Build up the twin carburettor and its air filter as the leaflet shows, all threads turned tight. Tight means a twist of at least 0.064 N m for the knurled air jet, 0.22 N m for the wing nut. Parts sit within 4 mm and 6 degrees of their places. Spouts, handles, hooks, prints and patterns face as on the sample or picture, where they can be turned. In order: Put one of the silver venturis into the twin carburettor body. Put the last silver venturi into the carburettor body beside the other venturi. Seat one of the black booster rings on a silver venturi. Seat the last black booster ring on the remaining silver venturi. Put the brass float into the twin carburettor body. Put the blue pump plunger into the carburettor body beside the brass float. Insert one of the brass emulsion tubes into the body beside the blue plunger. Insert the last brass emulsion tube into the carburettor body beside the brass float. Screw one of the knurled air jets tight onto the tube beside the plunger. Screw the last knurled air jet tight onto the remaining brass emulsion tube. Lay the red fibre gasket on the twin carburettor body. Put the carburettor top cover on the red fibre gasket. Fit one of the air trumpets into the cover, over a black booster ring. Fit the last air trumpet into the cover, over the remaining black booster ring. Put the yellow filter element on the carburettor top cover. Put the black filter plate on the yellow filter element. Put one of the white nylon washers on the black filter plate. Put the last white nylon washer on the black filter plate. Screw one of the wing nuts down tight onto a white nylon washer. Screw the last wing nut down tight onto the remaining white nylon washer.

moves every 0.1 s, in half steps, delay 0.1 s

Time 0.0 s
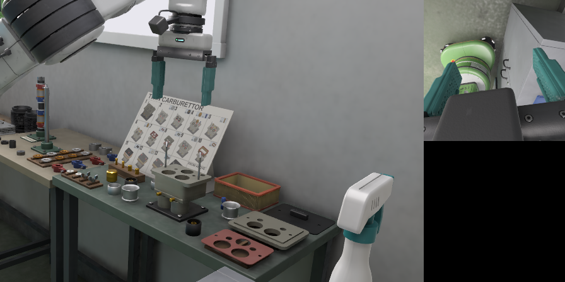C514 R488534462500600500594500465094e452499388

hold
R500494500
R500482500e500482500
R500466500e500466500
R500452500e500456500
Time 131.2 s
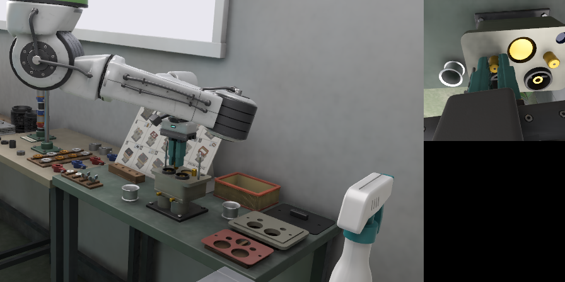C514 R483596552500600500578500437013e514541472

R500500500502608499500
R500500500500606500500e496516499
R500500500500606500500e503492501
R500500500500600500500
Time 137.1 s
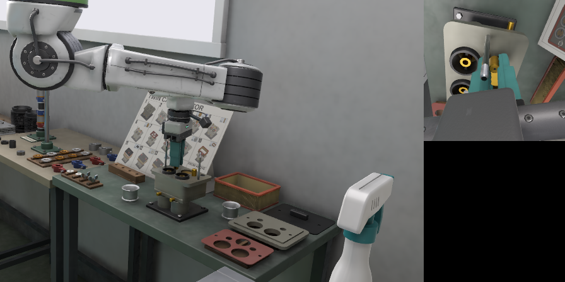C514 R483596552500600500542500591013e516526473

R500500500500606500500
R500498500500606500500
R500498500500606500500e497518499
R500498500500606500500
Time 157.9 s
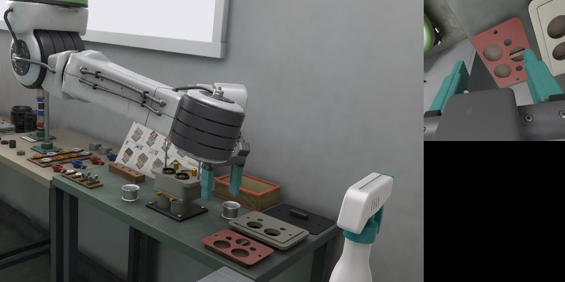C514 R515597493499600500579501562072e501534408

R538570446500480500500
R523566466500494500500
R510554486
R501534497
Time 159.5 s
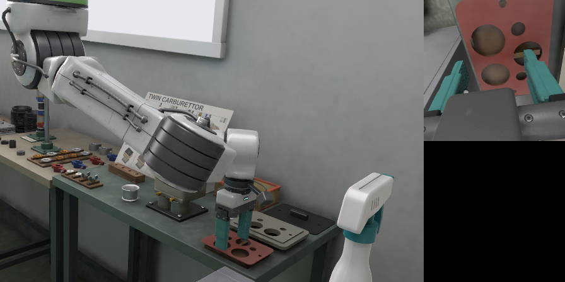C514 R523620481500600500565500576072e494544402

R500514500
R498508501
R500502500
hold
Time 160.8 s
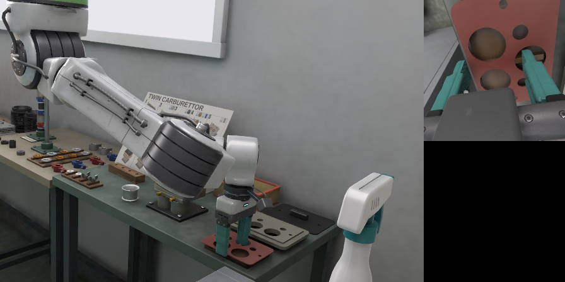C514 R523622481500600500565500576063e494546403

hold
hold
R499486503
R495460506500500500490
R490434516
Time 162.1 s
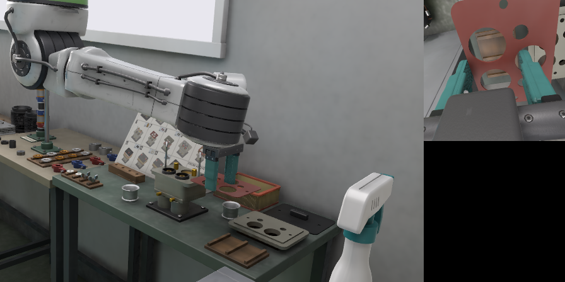C514 R512587497500600500565500576062e504528412

R458432561e532458563
R452454574e535470577
R446478582e535484590
R442496588e532494601
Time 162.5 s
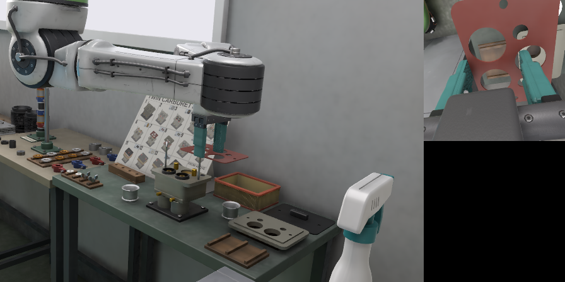C514 R502572512500600499565500576062e513518430

R440500588e525496601
R442500588
R444504583
R455512569
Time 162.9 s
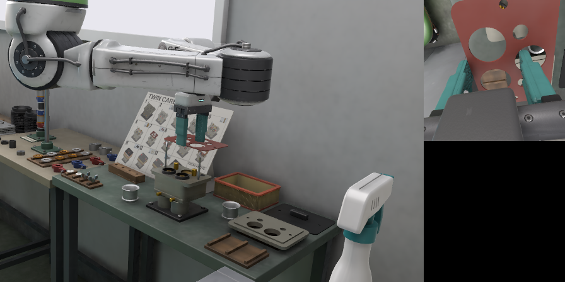C514 R491572529500600499565500576062e517517447

R468526546
R483528524
R493518511
hold
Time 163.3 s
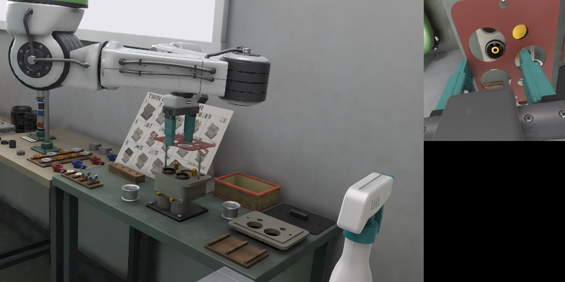C514 R484576539500600499565500576062e517520460

hold
hold
R502502499
R501506497
R499508498
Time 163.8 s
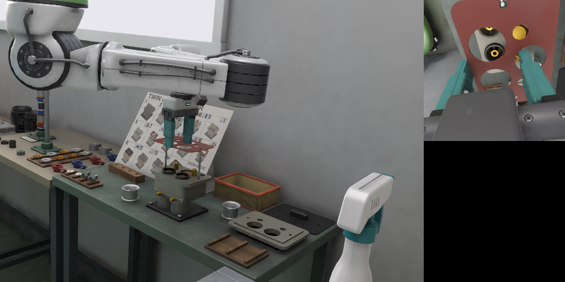C514 R484577540500600500565500576062e517521461

R500508500
R500508500
R499508498
R499506498
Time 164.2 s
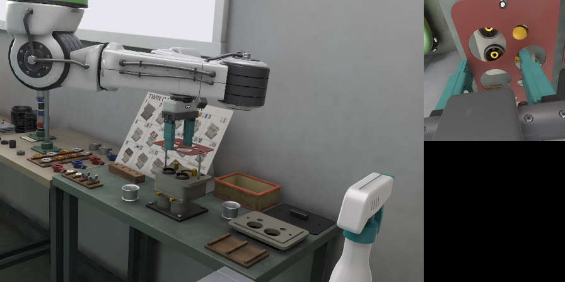C514 R484579540500600500565500576062e517523460

hold
hold
hold
R500518500
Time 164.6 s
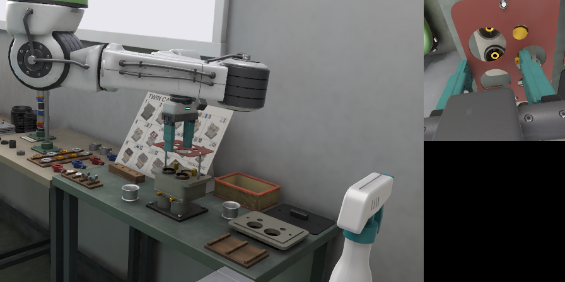C514 R484580540500600500565500576062e517523460

R500536500e499516498
R500544500
R500544500
R498544501
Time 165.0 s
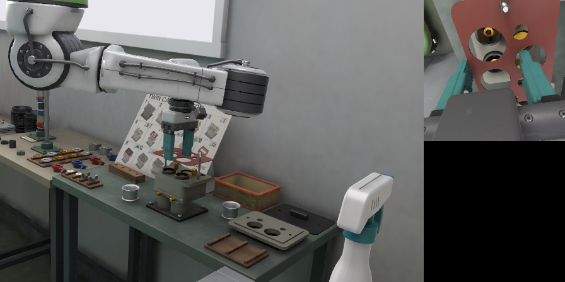C514 R484587540500600500565500576062e517526460

R500544500
R500540500
R500534500
R499522498
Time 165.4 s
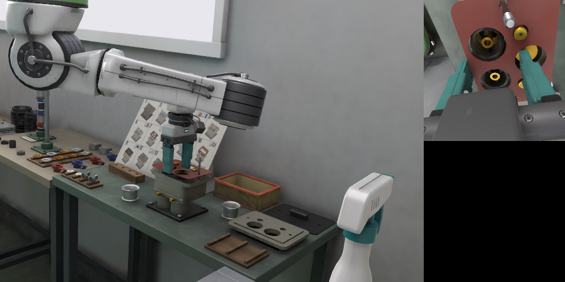C514 R484597540500600500565500576062e516532460

R500510500
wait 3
R499500498500500500510
R499500498500500500508
hold
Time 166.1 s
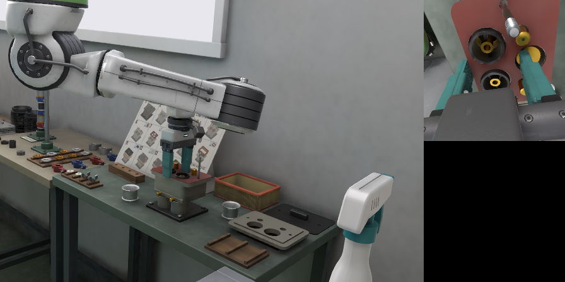C514 R484599540500600500565500576062e516534460

hold
hold
hold
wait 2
R502472499
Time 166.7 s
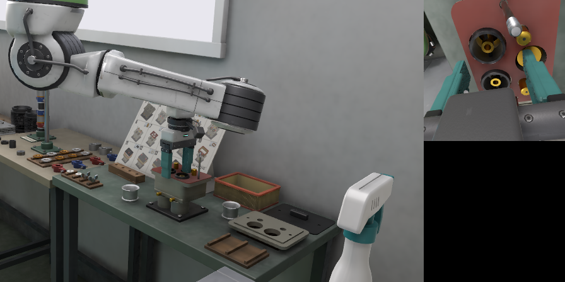C514 R484599540500600500565500576070e516534460

R507444496
R519420486500504500500e507446481
R531412478500510500500e506436467
R542410468500520500500
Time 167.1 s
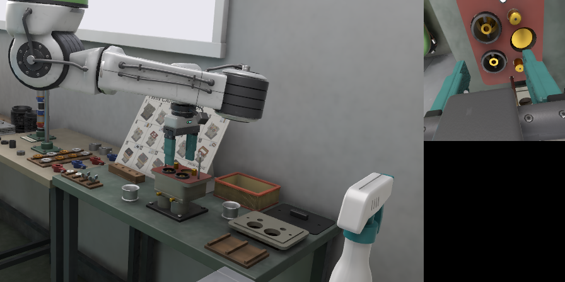C514 R487586538500600500567500575070e517528458

R551422463500534500500
R565462454500554500500
R576508449500570500500
R578540448500578500500
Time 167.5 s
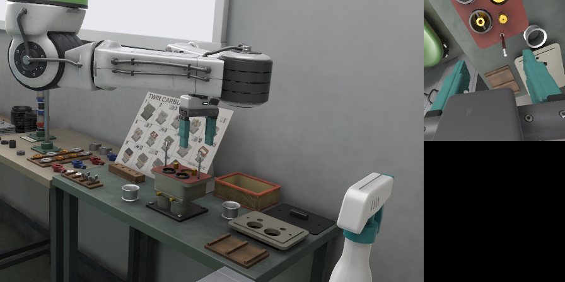C514 R499575529500600500586500551070e517519447

R572554450500580500500e486528442
R573558452500580500500
R574558454500580500500
R574560456500578500500
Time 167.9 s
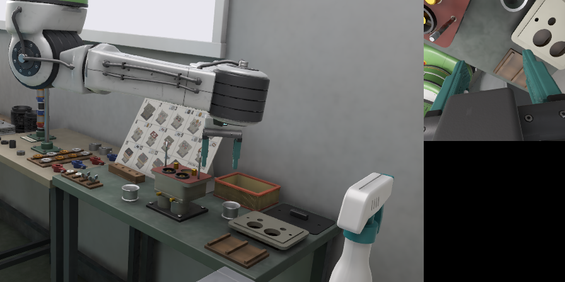C514 R515586519500600500600500495070e514525434

R576560455497574499500
R579558458499564498500e486534477
R579558465500554500500e489532487
R577560472500538500500e492530496
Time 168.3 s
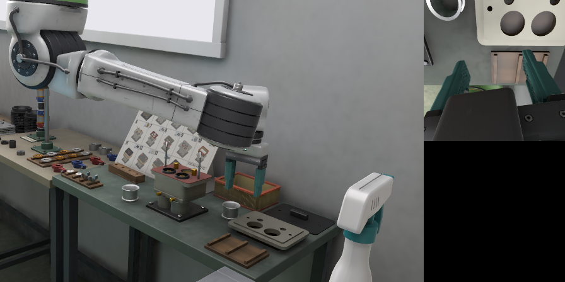C514 R531599510500600500584500446070e510534427

R569562480499520498500e496528508
R547558489499508498500e497526511
R524548497e497526509
R509530501e498518507
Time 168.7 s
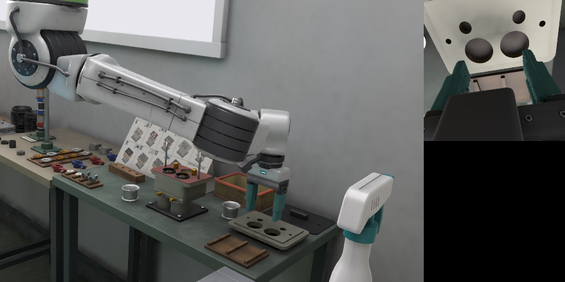C514 R544612506499600500576500434070e509541428

R503512501e498508501
Re500498500
hold
hold
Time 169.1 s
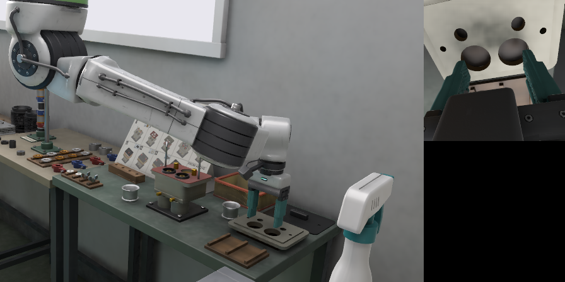C514 R544614506500600500576500435070e509542429

hold
R500514500500500500461
R500526500
R498530501
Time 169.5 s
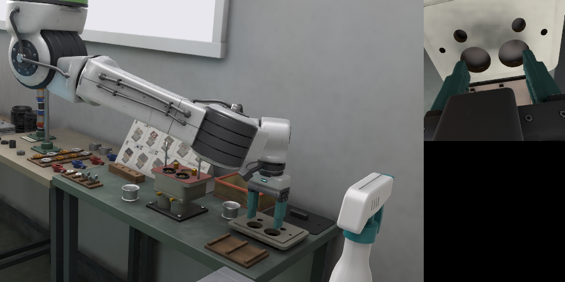C514 R544616506500600500576500435070e509542429

R498524501
R500516500
R500508500
hold
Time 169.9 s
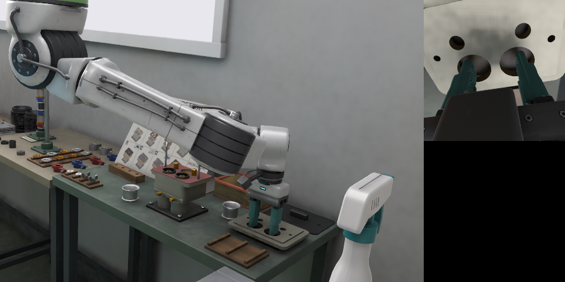C514 R544621506500600499576500435043e508546430

hold
hold
hold
R500500500500500500478
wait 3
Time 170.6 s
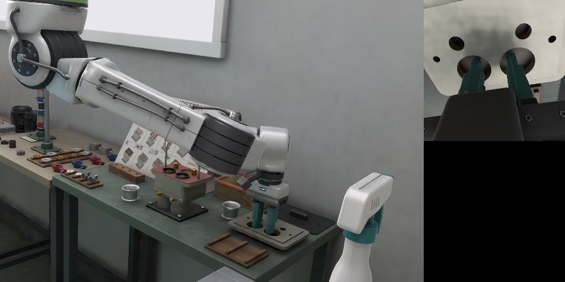C514 R544621506500600499576500435031e508546430

hold
hold
R498484501
R494460502
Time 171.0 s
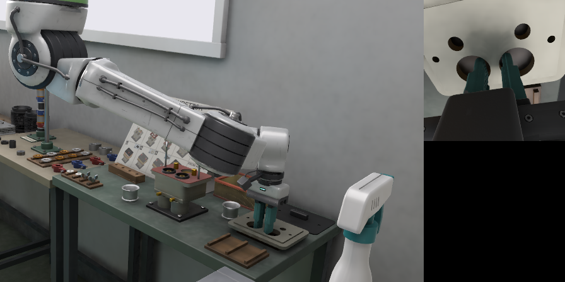C514 R544621506500600499576500435021e508546430

R485430505e506464486
R469410508e507452483
R458402513e508450487
R453402517e508452491
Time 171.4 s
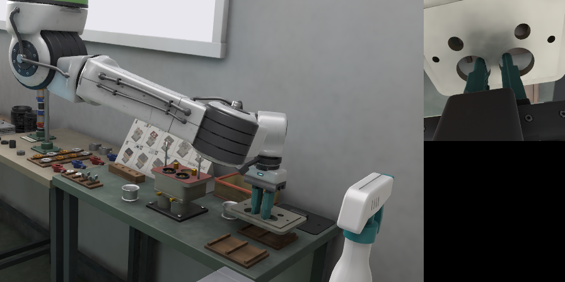C514 R539606507500600499576500435021e510537427

R449402518e507454496
R450402520502500499500e507454502
R448404521e508450506
R448406523e509446508
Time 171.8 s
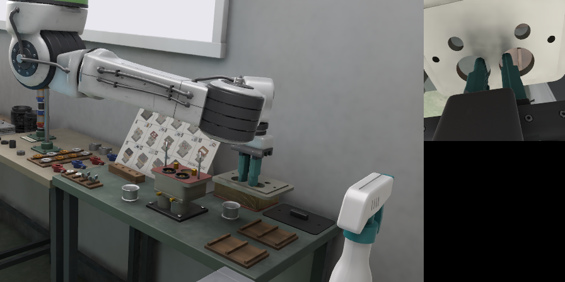C514 R530589511500600499576500435021e511530427

R441416527
R429432535
R417458543
R411480549
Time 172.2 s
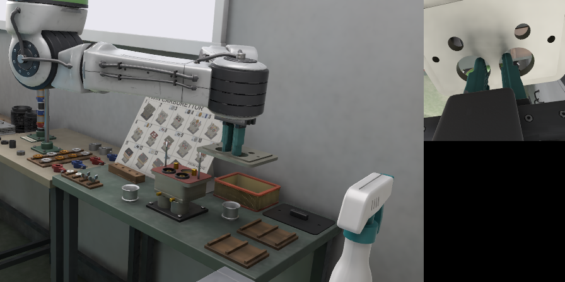C514 R517573516500600500576500435021e513521431

R410492553e517490562
R412496559e516488570
R414498561
R416500560
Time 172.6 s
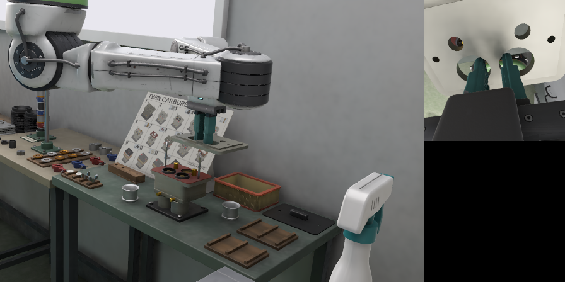C514 R499570528500600500576500435021e516518444

R432510551
R454522535
R477524520
R490514507
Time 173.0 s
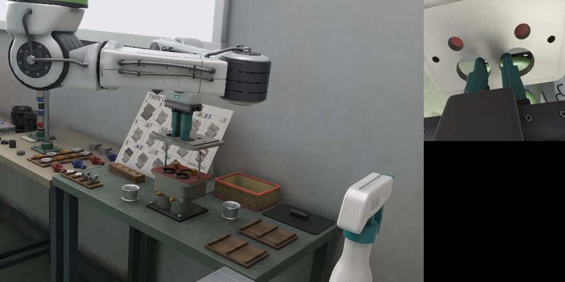C514 R484574539500600499576500435021e517521460

R498504501
hold
hold
R500496500
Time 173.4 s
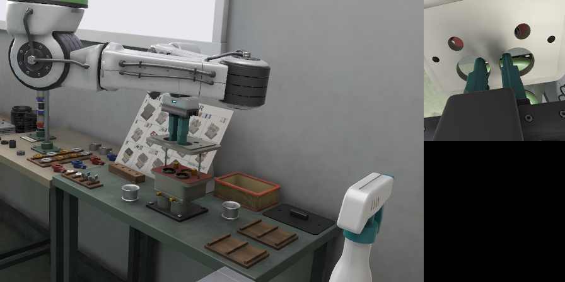C514 R483576539500600500576500435021e517522460

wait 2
R500500500
R500504500
R500506500
R500504500
R500504500
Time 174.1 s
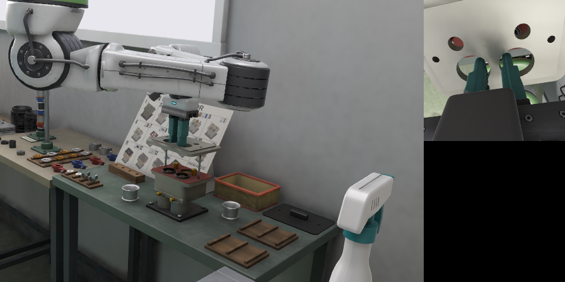C514 R483577539500600500576500435021e517523460

R500504500
hold
hold
hold
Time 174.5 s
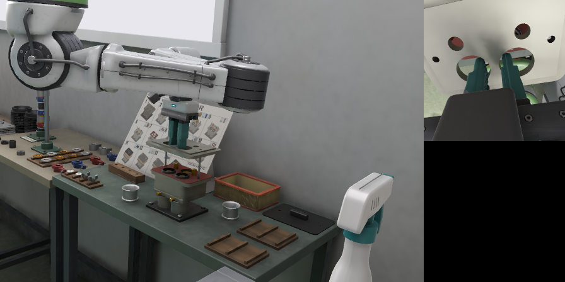C514 R483579539500600500576500435021e517524460

R500514500
R500532500e498516501
R499540498e497520499
R499538498e498522494
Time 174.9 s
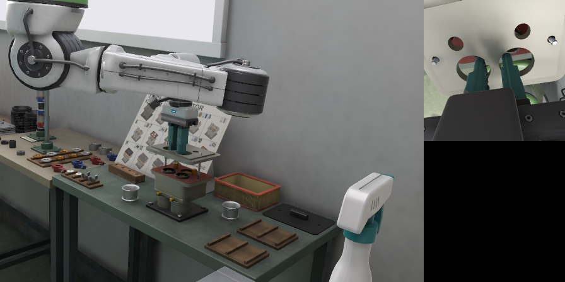C514 R483584539500600499576500435021e517526460

R500538500e498526494
R500540500e497528497
R500536500e496522501
R500530500e497516499
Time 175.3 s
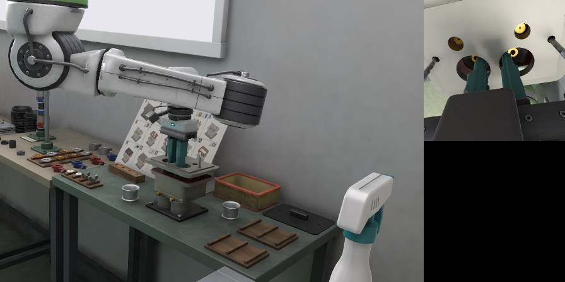C514 R483593539500600500576500435021e516531460

R500518500
R500506500
hold
hold
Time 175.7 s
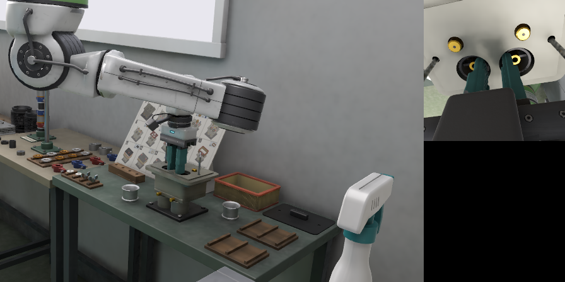C514 R483597539500600500576500435021e516534460

R500500500500500500510
R500500500500500500507
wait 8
R499500498
hold
hold
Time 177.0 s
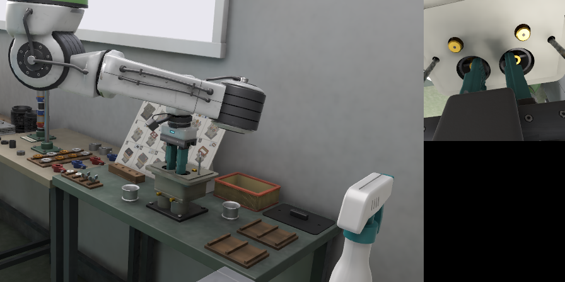C514 R484597539500600500576500435028e516534460

hold
R501476502500500500530
R506448505500498500500
R520428517500490500500
R537426532500480500500
